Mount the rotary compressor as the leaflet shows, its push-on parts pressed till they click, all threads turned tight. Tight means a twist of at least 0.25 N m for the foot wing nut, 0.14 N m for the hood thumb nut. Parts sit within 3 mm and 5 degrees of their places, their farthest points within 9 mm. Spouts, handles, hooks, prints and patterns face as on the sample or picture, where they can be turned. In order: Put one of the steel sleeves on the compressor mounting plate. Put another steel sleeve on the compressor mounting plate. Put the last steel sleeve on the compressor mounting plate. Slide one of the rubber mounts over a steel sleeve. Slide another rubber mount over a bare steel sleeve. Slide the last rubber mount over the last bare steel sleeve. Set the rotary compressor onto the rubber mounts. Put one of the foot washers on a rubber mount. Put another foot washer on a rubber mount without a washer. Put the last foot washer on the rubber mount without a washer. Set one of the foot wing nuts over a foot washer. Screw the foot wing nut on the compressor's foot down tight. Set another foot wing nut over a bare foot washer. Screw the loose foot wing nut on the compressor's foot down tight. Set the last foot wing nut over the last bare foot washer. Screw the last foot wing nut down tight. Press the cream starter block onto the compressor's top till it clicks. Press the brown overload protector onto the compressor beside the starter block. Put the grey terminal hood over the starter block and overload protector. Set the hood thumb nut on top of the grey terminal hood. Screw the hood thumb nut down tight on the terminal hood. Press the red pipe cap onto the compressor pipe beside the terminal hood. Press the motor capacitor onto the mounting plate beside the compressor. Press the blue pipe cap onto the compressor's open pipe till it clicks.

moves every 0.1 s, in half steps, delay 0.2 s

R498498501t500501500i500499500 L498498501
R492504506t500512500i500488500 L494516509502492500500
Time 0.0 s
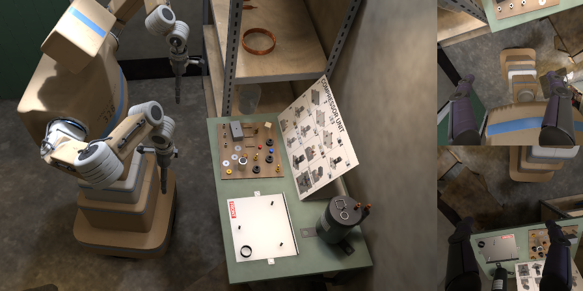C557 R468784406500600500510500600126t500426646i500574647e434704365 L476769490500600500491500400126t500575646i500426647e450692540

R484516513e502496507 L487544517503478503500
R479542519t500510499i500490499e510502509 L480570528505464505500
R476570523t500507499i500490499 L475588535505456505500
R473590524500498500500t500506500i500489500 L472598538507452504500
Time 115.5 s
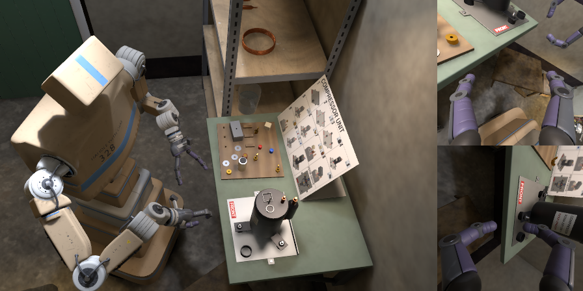C557 R496831381568570521566429525038t500471633i500525630e417791323 L486841435543556429433467433126t500574646i500427647e423831525

R434540508457448508500t500501495i500508503e510472494 L479590559529512501500e484486537
R434540508459446508500t500503496i500504501e513464491 L478588561529512501500
R432542507459444508500t500501499e516466494 L478586562528512503500
R432540507463442509500e515470498 L479582567526512505500
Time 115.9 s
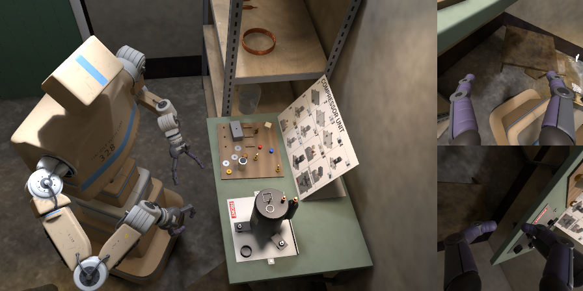C557 R482840382556580519550448570039t500471630i500526630e419786321 L482862447537570438427481434126t500574646i500427647e418829534

R433540505465442510500e514478502 L478580569526510505500
R435540504466442510500e516480504 L476576570525508506500
R435540504468440511500e516490508 L473576572525508506500
R435540504471438509500e510502509 L472574576523508506500
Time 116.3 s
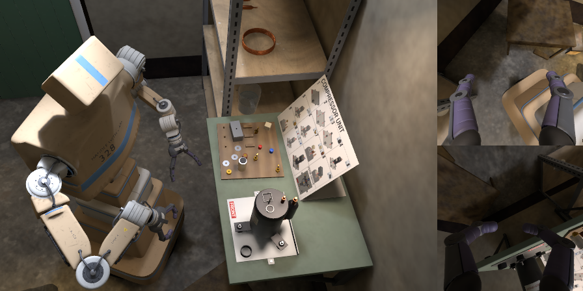C557 R468850383543589517516474595040t500472630i500528630e422781321 L477881462530582450422491438126t500574646i500427647e417825541

R435540504473436510500e510502509 L468572576523508508500
R434540502475436510500e512498509 L466570576523506508500
R434542502479434511500e506506508 L464570577523506508500
R434544500483432510500 L462570577521506507500
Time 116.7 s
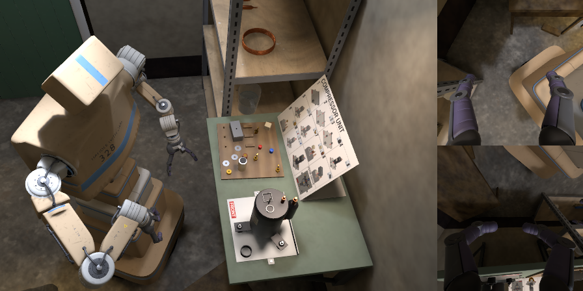C557 R454859384530594514472494596040t500472630i500528630e424782323 L471897478522590463419496442126t500574646i500427647e415822546

R435542498485432509500 L458566574521506507500
R435542498490436508500 L454566575521506505500
R438540499492440506500 L452566574519506505500
R449534497497450505500 L448566573519506505500
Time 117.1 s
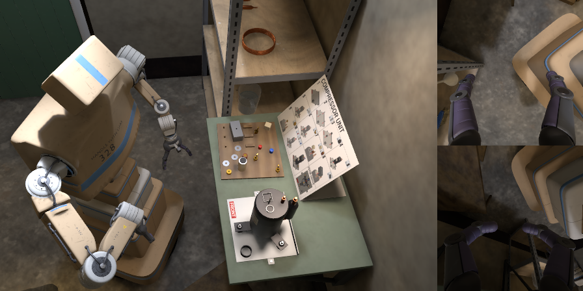C557 R440868384516598514430502571040t500472630i500528630e421786323 L463912494516596476416501445126t500574646i500427647e414820549

R460524496499462504500 L447564571519504505500
R476512498500478502500 L441564570519504505500
R492502500 L440562565517506504500
L441558559516506504500
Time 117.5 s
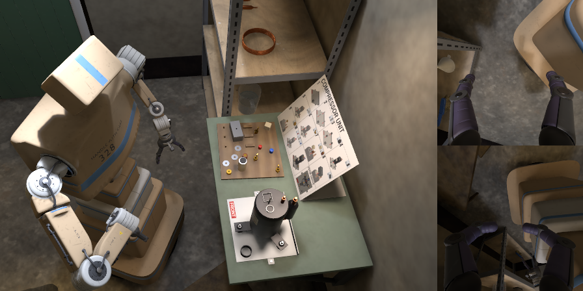C557 R429875383508598515410501544040t500472630i500528630e416790321 L450928512511599491414505449126t500574646i500427647e412820549

L445552552516506502500
L450544543514504502500
L461534533510504502500
L477518519506502501500
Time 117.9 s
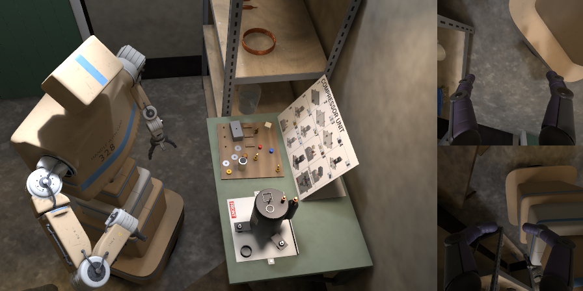C557 R429876383508598515410500544040t500472630i500528630e416790321 L438940524509600501412508454126t500574646i500427647e410822545

L490504506
hold
hold
hold
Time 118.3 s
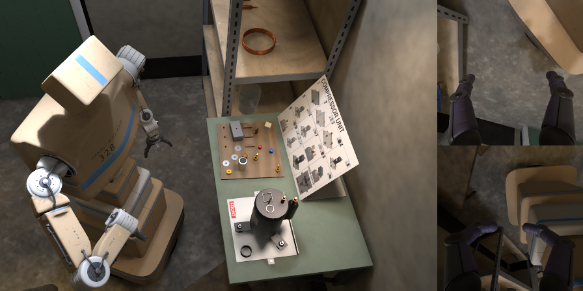C557 R429876383508598515410500544040t500472630i500528630e416790321 L435943526508600503411509455126t500574646i500427647e410822544

hold
hold
R498500500 L502500499
hold
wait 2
